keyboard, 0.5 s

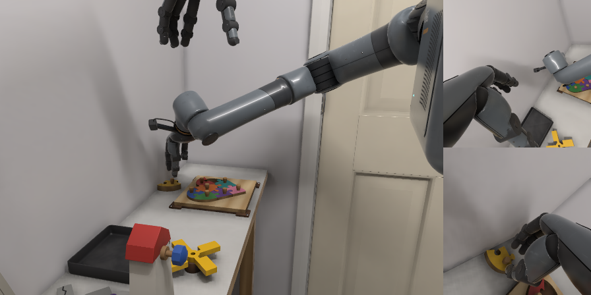R -134 313 896, -9 100 3, -27 -5 96, 28, tips 16 25 123, 26 69 125, 6 69 124, -13 40 66. L -28 -26 577, 0 100 0, 76 0 -65, 96, tips 17 13 122, 29 -106 123, 6 -107 125, -18 -107 121. Base. Camera 376, 0 27 96, 100 -1 0

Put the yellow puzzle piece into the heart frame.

R> a5 f9 x8 thumb 0 4 0 index 0 -5 0 middle 0 -5 0
